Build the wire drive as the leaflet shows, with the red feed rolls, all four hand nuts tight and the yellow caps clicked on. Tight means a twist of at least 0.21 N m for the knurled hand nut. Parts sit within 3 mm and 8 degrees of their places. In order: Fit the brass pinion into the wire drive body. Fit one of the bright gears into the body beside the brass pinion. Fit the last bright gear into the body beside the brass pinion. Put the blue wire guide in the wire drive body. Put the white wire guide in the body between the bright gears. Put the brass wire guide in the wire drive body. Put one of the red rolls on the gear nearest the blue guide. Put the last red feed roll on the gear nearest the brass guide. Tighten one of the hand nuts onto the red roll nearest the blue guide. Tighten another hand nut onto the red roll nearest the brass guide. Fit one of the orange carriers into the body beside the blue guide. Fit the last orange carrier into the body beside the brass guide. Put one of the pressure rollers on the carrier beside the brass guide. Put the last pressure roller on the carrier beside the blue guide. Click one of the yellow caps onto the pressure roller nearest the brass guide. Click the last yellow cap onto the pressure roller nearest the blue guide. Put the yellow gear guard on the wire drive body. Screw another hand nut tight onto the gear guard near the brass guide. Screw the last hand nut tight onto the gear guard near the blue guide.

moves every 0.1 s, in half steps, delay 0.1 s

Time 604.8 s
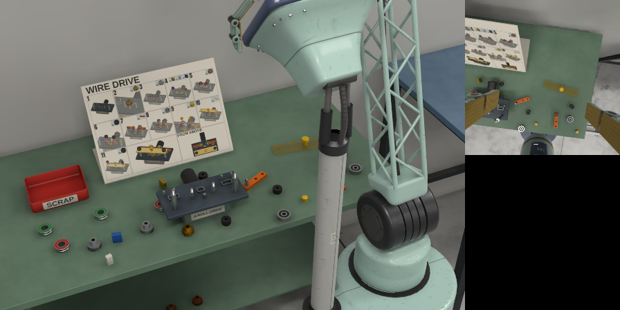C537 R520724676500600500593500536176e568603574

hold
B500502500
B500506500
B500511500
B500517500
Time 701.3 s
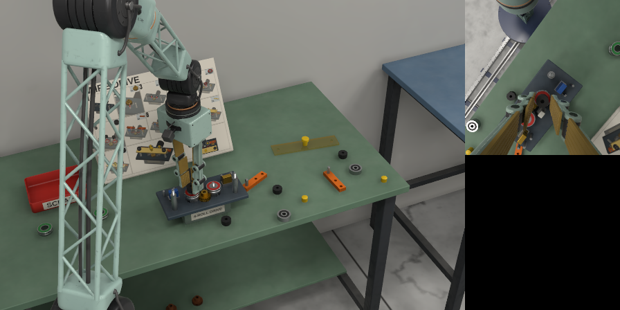C537 R463789603500600500423500564036e438619525

hold
hold
hold
R500500500500506500500
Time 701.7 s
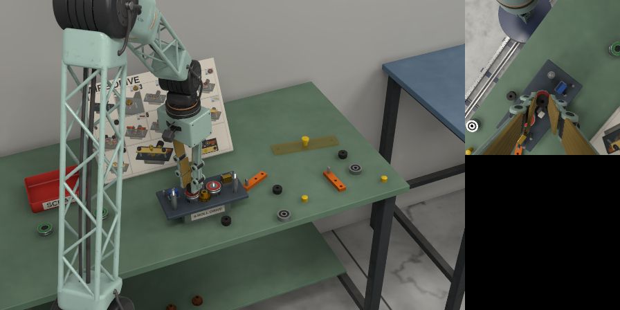C537 R463789603500600500423500564027e438619525

R500500500500534500500
R500500500500564500500
R500500500500578500500
R500500500500578500500
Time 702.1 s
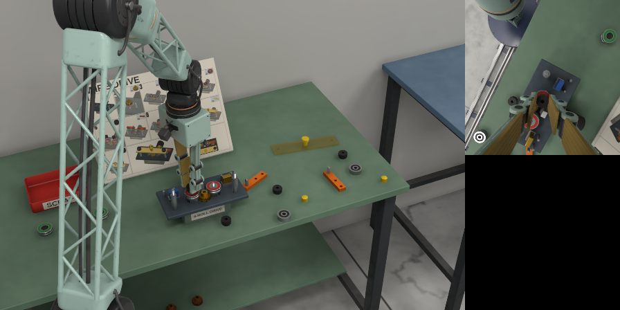C537 R463789603500600500441500581027e438619525

R500500500500578500500
R500500500500578500500
R500500500500578500500
R500500500500578500500
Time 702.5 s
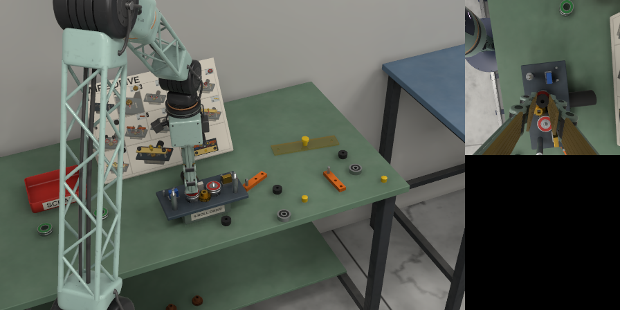C537 R463789603500600500496500600027e438619526

R500500500500578500500
R500500500500580500500
R500500500500580500500
R500500500500578500500
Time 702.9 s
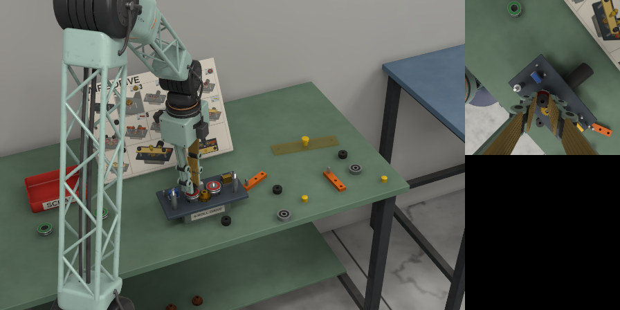C537 R463789603500600500553500585027e438619526

R500500500500578500500
R500500500500578500500
R500500500500578500500
R500500500500580500500
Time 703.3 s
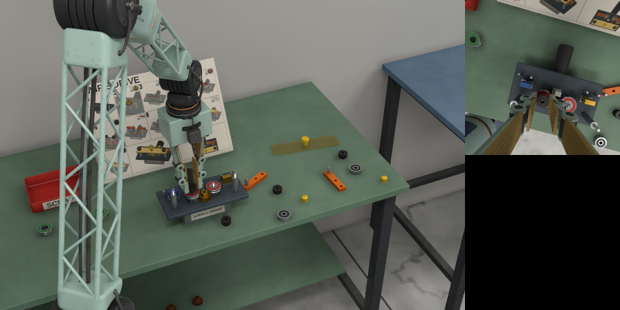C537 R463789603500600500591500541027e438619526

R499500498500578500500
R499500498500578500500
R499500498500578500500
R499500498500578500500
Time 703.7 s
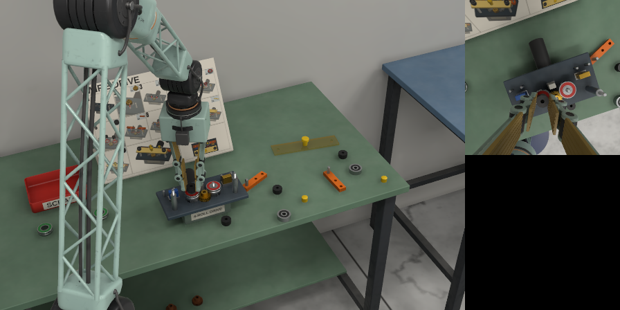C537 R463789603500600500598500482027e438619525

R499500498500578500500
R499500498500578500500
R500500500500578500500
R500500500500578500500
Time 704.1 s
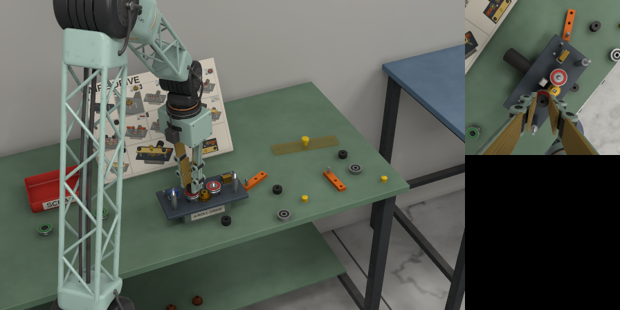C537 R463789603500600500572500430027e438619525

R498500501500578500500
R498500501500580500500
R498500501498578501500
R500500500500578500500
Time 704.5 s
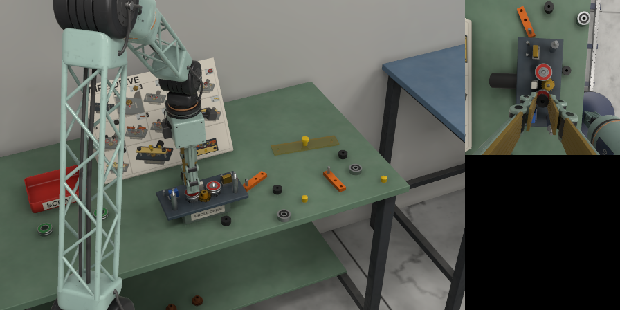C537 R463789603500600500520500402027e438619525

R498500501500578500500
R498500501500578500500
R498500501500578500500
R498500501501578502500
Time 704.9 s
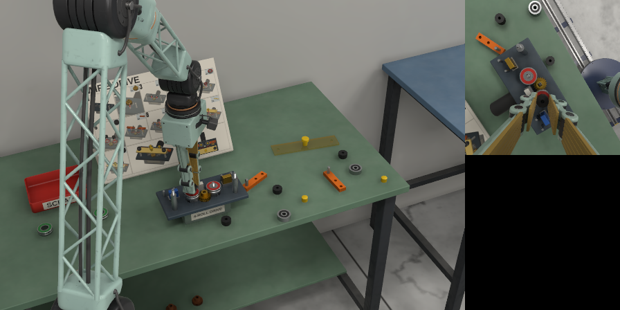C537 R463789603501600500462500408027e438619525

R498500501501578502500
R498500501500578500500
R498500501500578500500
R500500500501580502500
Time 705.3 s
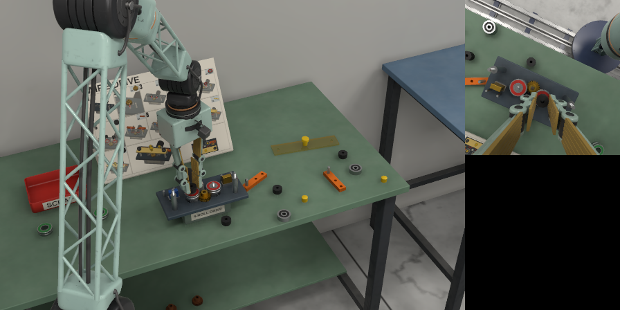C537 R463789603501600500417500445027e437619526

R500500500501580502500
R500500500500572500500
R498500501500544500500
R500500500501516502500
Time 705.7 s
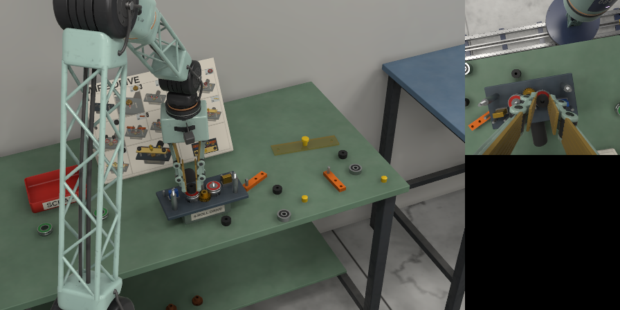C537 R463789603500600500400500500027e438619526

hold
R500500500500500500500
hold
hold
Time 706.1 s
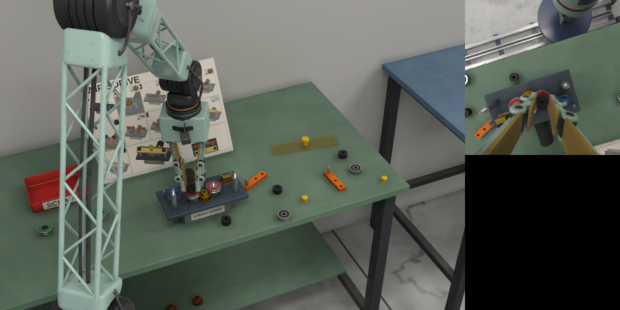C537 R463789603500600500400500507027e438619526

R500500500500500500515
R500500500500500500509
hold
hold
R500500500500494500500
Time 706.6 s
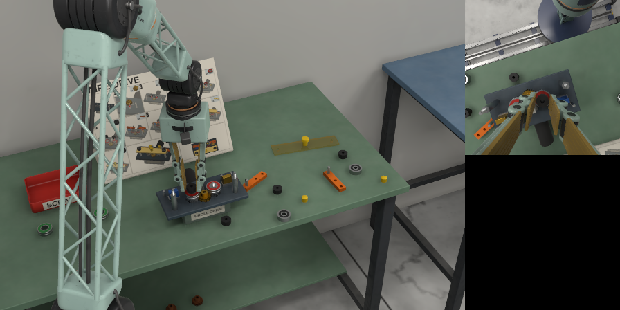C537 R463789603500600500400500507036e438619526

R500500500500464500500
R500500500500434500500
R500500500500418500500
R500500500500416500500
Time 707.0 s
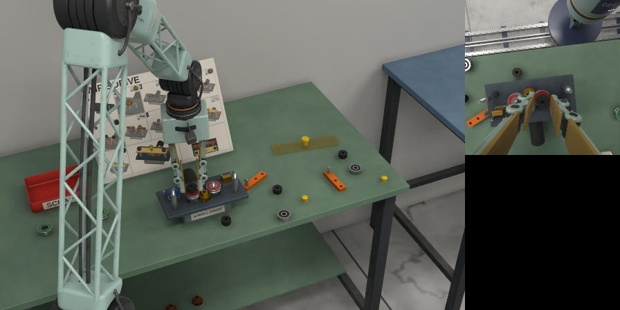C537 R463789603500600500402500482036e438619526

R500500500500416500500
R500500500500418500500
R500500500500418500500
R500500500500418500500
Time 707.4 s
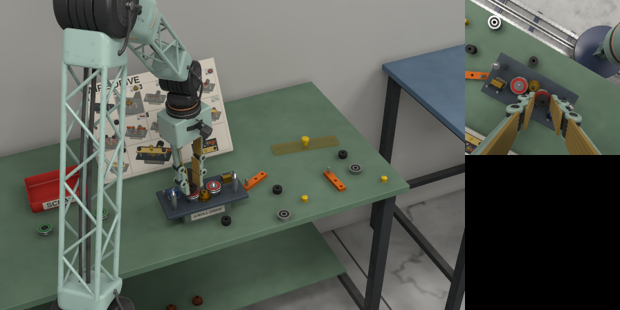C537 R463789603500600500432500427036e438619526

R500500500500418500500
R500500500500418500500
R500500500500418500500
R500500500500418500500
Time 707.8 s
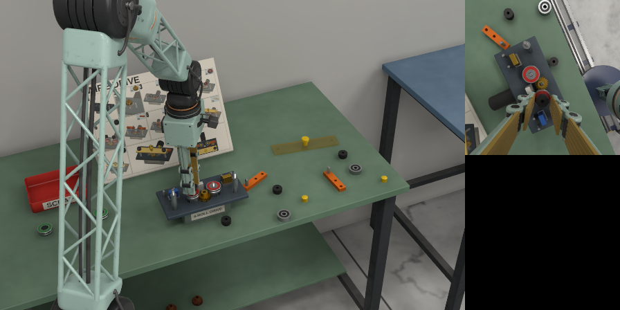C537 R463789603500600500488500401036e438619525

R500500500500418500500
R500500500500418500500
R500500500500418500500
R500500500500418500500
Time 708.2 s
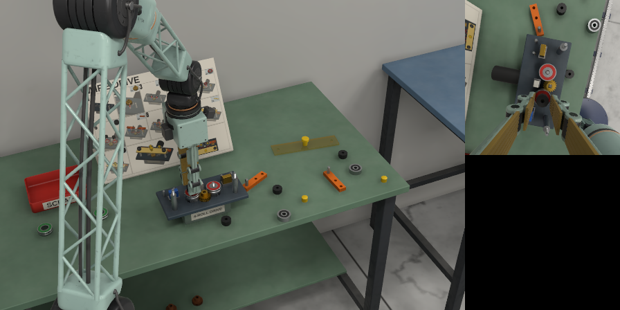C537 R463789603500600500548500412036e438619525

R500500500500416500500
R500500500500416500500
R500500500500418500500
R500500500500418500500
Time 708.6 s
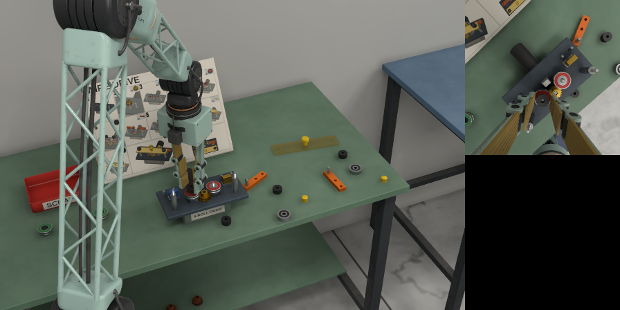C537 R463789603500600500591500458036e438619525

R500500500499418498500
R500500500499418498500
R500500500500416500500
R500500500500416500500
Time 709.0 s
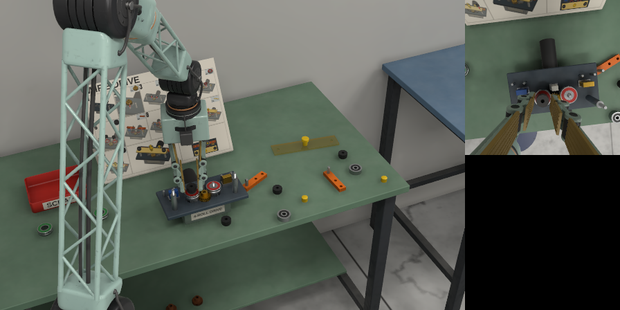C537 R463789603500600500598500518036e438619525

R500500500500418500500
R500500500500418500500
R500500500500418500500
R500500500500418500500
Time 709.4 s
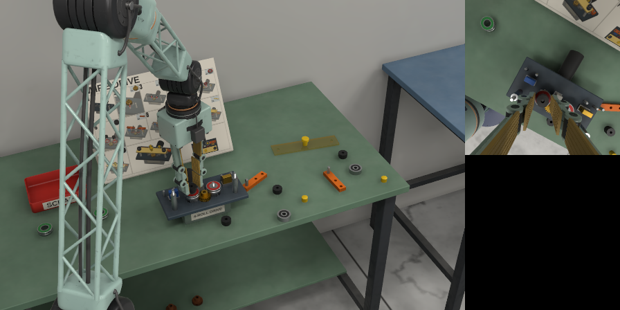C537 R463789603500600500568500573036e438619525

R500500500500418500500
R500500500500418500500
R500500500500418500500
R500500500500416500500
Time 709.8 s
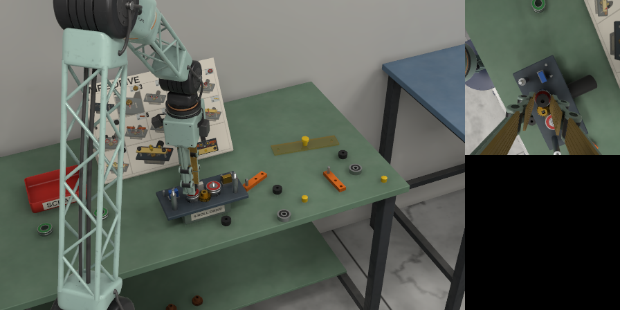C537 R463789603500600500513500599036e438619526

R500500500500416500500
R500500500500418500500
R500500500500418500500
R500500500500424500500
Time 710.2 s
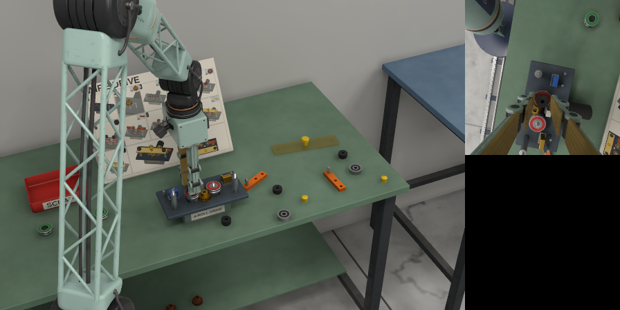C537 R463789603500600500452500588036e438619526

R500500500500452500500
hold
hold
R500500500500500500464
